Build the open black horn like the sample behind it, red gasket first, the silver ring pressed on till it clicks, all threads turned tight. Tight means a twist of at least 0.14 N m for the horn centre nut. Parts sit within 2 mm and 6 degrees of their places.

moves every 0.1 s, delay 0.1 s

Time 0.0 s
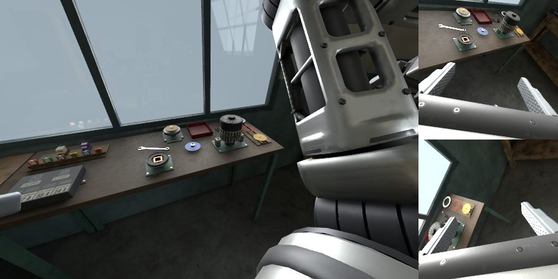C533 R612526334525563574577533446110e530481315 L434536278536551578593485467110e389568205 E460532

hold
R500498500 L500498500
R500493500e500493500 L500493500e500493500
R500486500e500485500 L500486500e500486499
R500479500e500480500 L500479500e500480500
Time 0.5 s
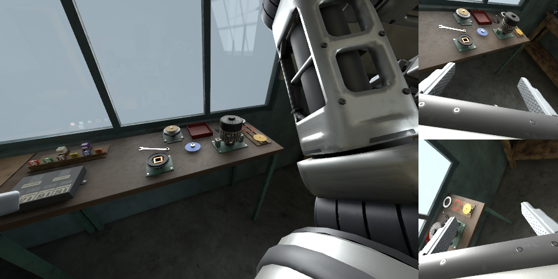C533 R612526334525563574577533446110e530482315 L434536278536551578593485467110e389569205 E460533

R500475500e499478499 L500475500e499476502
R500474500e499478499 L500474500e498474503
R500478500e500479500 L500479500e500479501
R500479500e500479500 L500480500e500480500
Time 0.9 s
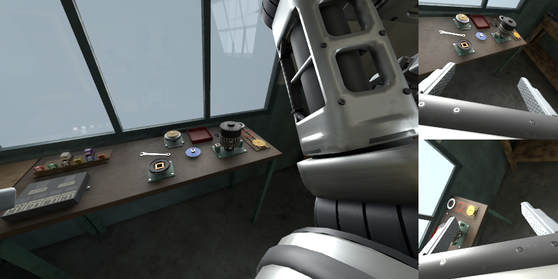C533 R612524334525563574577533446110e530482315 L434534278536551578593485466110e388568206 E460532

R500480500e500479500 L500479500e500479500
R500480500e500479500 L500479500e500479499
R500480500e500479500 L500479500e500479499
R500479500e500479500 L500479500e500479500
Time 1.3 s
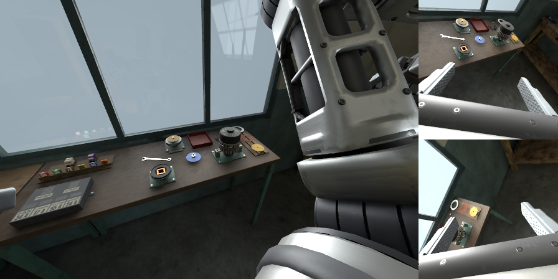C533 R612525334525563574577533446110e530482315 L434535278536551578593485467110e388568206 E460532

R500479500e500479500 L500479500e500480500
R500480500e500479500 L500480500e500480500
R500482500e501480501 L500482500e501482498
R500487500e502482502 L500487500e502486496
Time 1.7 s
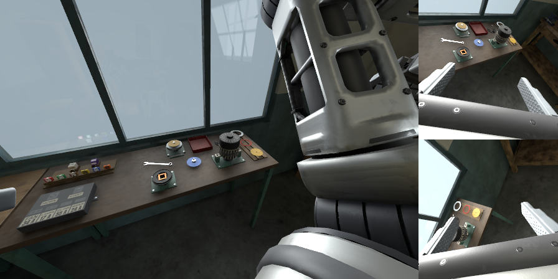C533 R612525334525563574577533446110e530482315 L434535278536551578593485467110e388568206 E460532

R500494500e501489501 L500494500e502493497
hold
hold
hold
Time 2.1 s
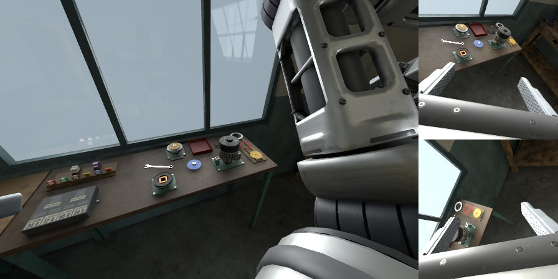C532 R612527334525563574577533446110e530481315 L434537278536551578593485467110e389569205 E460532

hold
hold
B500500496
B500500487
B500500475
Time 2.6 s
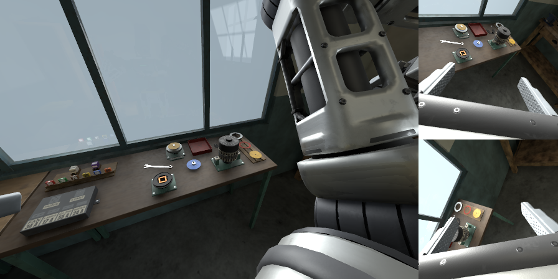C533 R612526334525563574577533446110e530481315 L435536278536551578593485467110e389569204 E460532

R501500500 B500500464
R502500499 B500500454
L501500501 B500500446
B500500438
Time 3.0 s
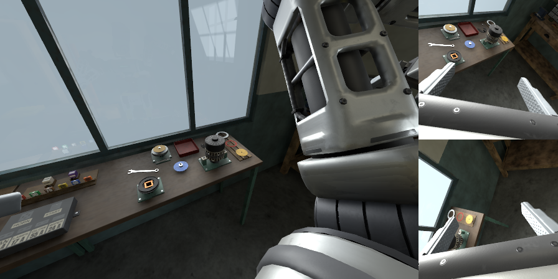C533 R612526334525563574577533446110e530481315 L435536278536551578593485467110e389569205 E460532

B500500431
B500500426
B500500423
B500500421
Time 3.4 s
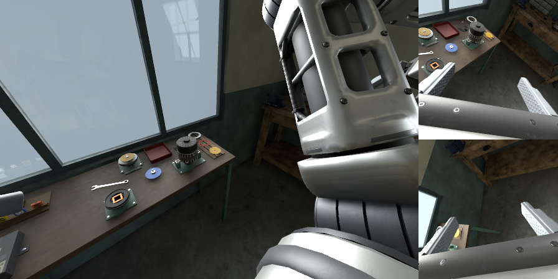C533 R612526333525563574577533446110e528481316 L435537278536551578593485466110e390569202 E460532

B500500421
B500500423
B500500426
B500500430
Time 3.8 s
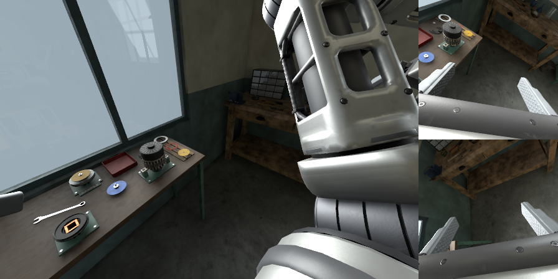C533 R612527333524563574577533446110e528481316 L435536278536551578593485466110e389568202 E460532

B500500436
B500500444
B500500453
B500500463
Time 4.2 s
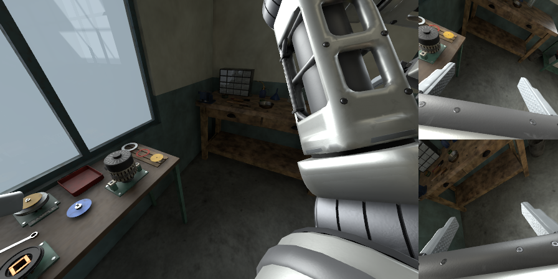C533 R612527333524563574577533446110e529481315 L435536278536551578593485467110e389568203 E460532

B500500473
R499500501 L499500499 B500500484
R498500501 B501500494
B507500500
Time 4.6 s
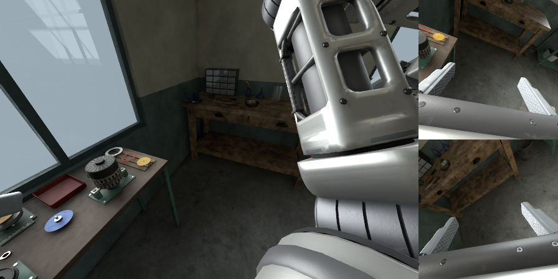C533 R612527334525563574577533446110e530481315 L435536278536551578593485467110e389568205 E460532

L499500500 B518500501
B530500500
B540500500
B549500500
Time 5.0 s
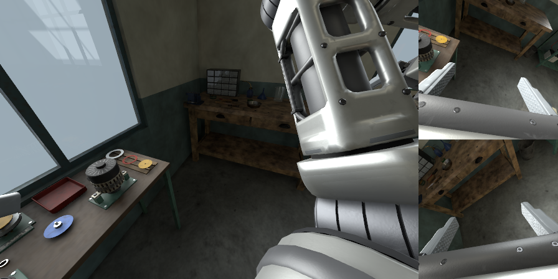C532 R612527334525563574577533446110e531481314 L434536278536551578593485467110e390569203 E460532

B556500500
B561500499
B565500499
B567500500
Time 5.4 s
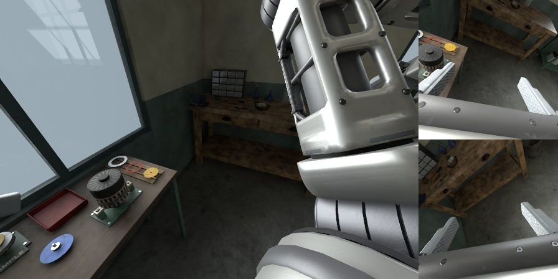C532 R612527334525563574577533446110e530481315 L434536278536551578593485467110e389568205 E460532

B566500500
B563500500
B559500500
B553500500
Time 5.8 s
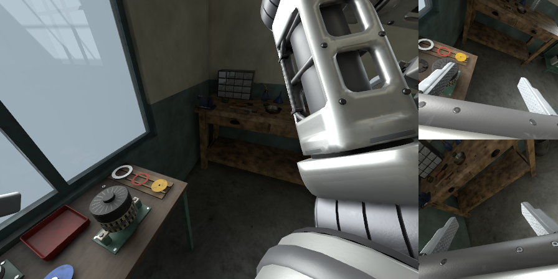C533 R612527334525563574577533446110e532481312 L434536278536551578593485467110e391568202 E460532

B545500500
B536500500
B526500500
B515500500
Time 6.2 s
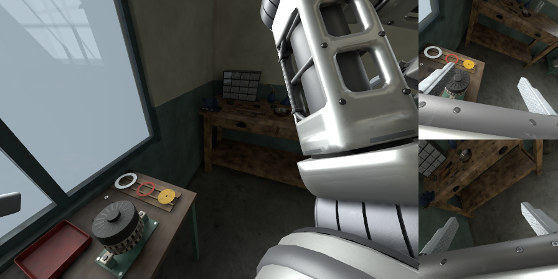C533 R612527334525563573577533446110e531481314 L434536278536551578593485466110e390568204 E460532

B505500502
B500500509
B499500521
B500500534
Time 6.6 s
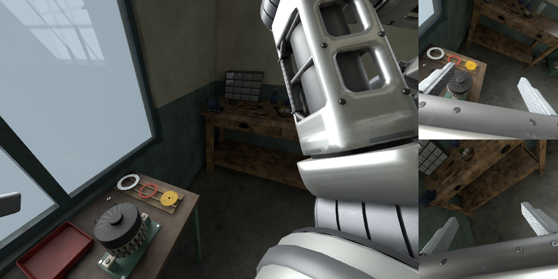C532 R612527334525563574577533446110e530481315 L434536278536551578593485466110e389569206 E460532

R498500502 B500500546
L499500499 B500500556
B501500564
B501500570
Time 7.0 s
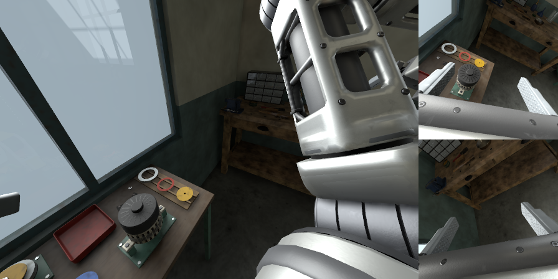C533 R611527334525563574577533446110e530482315 L434536278536551578593485467110e389568205 E460532

B500500575
R499500500 B500500577
B500500576
B500500574
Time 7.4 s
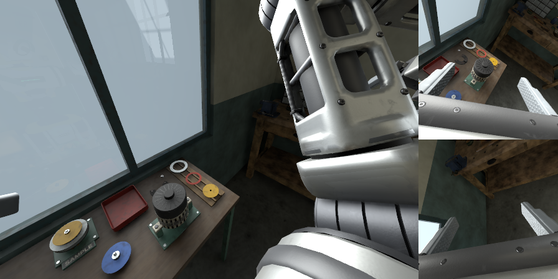C532 R611527334525563574577533446110e532482315 L434536278536551578593485467110e389569208 E460532

B500500570
B500500563
B500500554
R501500500 B500500544
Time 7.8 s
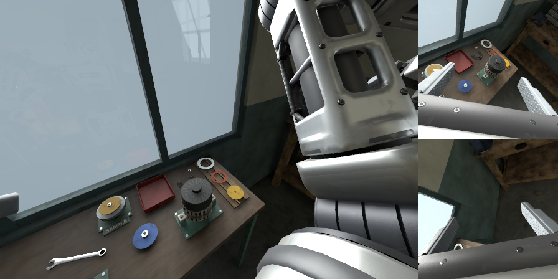C533 R611527334525563574577533446110e531482315 L434536278536551578593485467110e389569207 E460532

B500500533
R501500499 B500500521
R501500499 L501500501 B500500509
R502500499
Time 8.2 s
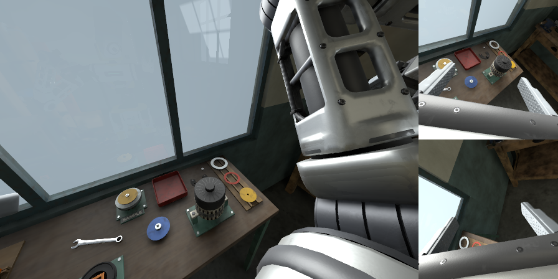C533 R611526334525563574577533446110e530482315 L434536278536551578593485467110e389569205 E460532

hold
hold
hold
E502502
E518518
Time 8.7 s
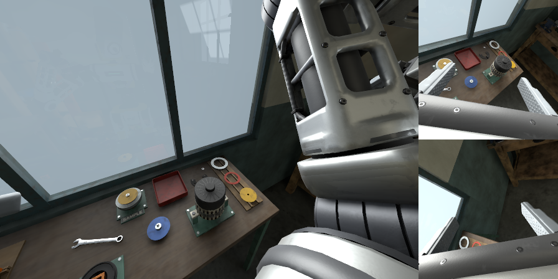C533 R612526334525563574577533446110e530481315 L434536278536551578593485467110e389568205 E460532

E545544
E569568
E575574
E557556
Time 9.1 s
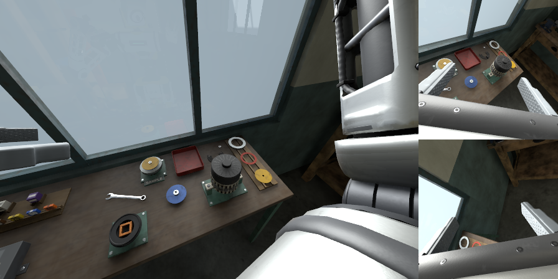C543 R630522313538563568566533432110e546477309 L445532291550551570585485450110e387564228 E471543

hold
hold
hold
hold
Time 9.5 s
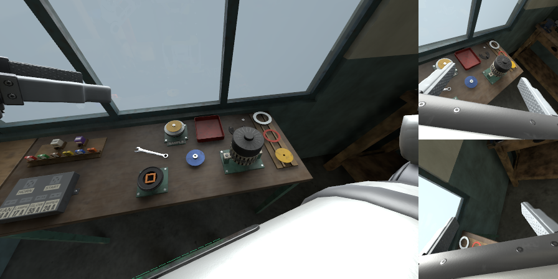C552 R641519294548563561555533423110e558474304 L455529300560551562577485438110e388561246 E480552

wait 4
R500501500499500500500
R499503500497500501500
R498506499495500502500
R497507499494499502500
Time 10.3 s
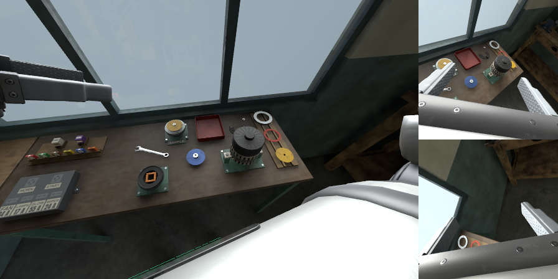C552 R641520294547565559555531422110e558475304 L455529301560551561577485438110e388561247 E480552

R497509498492499502500e500510509
R496511498490500502500e500514512
R496512497489500503500e500515513
R495513495487500504500e500515513
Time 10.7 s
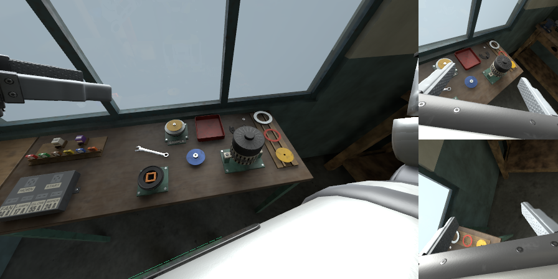C552 R639524293545574551554523419110e557479308 L455529301560551561577485438110e388561247 E480552

R494515492485500505500e500518514
R494515490483501505500e500521515
R494515488482501505500e500523515
R494514486480502505500e500526515
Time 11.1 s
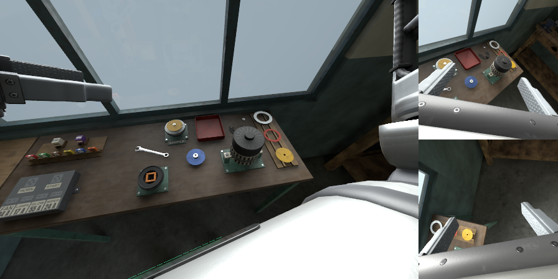C552 R637531289539586532553507415110e557487314 L455529301560551561577485438110e388561247 E480552

R493513483479503505500e500529516
R492511480477504505500e501532515
R492509477476505505500e502534514
R492506475475506505500e503537513
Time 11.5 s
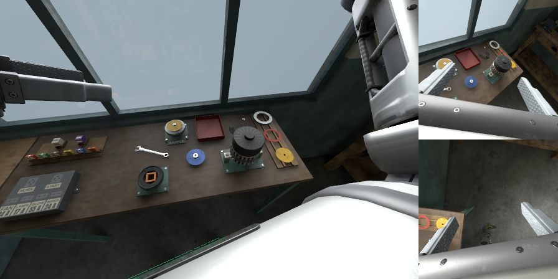C552 R633536282533594500549483414110e557499321 L455529301560551561577485438110e388561247 E480552

R491502474474507505500e504538511
R491498473472509504500e506541508
R490492472471510503500e506542506
R489487473470511502500e507542503
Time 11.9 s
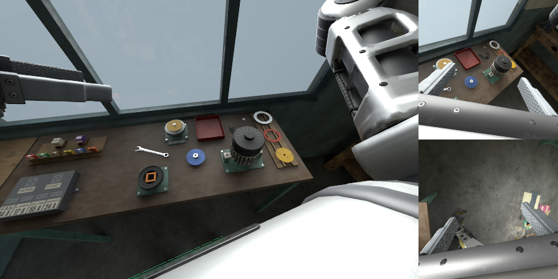C552 R630536270524588459541452422110e559515325 L455529301560551561577485438110e388561247 E480552

R488482475469512502500e510545500
R487477477468513500500e510547497
R485473481468514499500e513545493
R483469486468515498500e513544490
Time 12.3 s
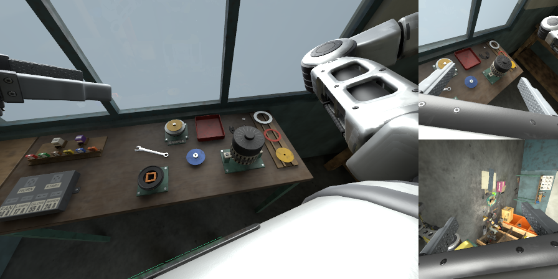C552 R624527259512559420529421446110e563535325 L455529301560551561577485438110e388561247 E480552

R482466492467516496500e514543487
R481463500466516494500e515542483
R479463507466517493500e517541479
R478464514466517491500e519538476
